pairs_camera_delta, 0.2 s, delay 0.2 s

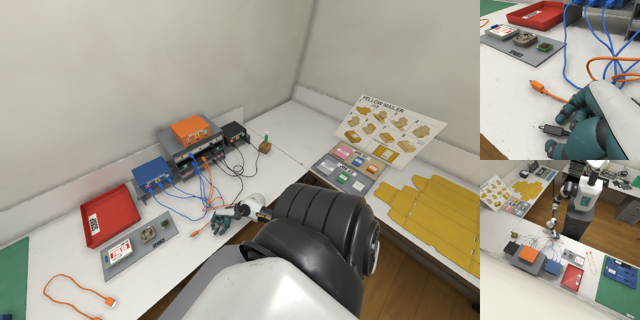R -100 309 708, -34 91 22, -84 -40 37, 13, tips 15 27 124, 15 67 126, 7 43 74, -10 40 66, -22 40 59. Base. Head -50 48. Camera 748, 0 -67 -74

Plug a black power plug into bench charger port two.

position x=+0 y=+2 z=+2 rotation rx=+0.1 ry=-0.2 rz=+0.2 grip=-2 thumb thumb_x=+0 thumb_y=+3 thumb_z=+0 index index_x=+0 index_y=-4 index_z=-1 middle middle_x=-1 middle_y=+0 middle_z=-1 ring ring_x=+0 ring_y=+0 ring_z=+0 little little_x=+0 little_y=+0 little_z=+0 | base forward=+0 left=+0 turn_left=+0.0 | head pan=+0.2 tilt=+0.0
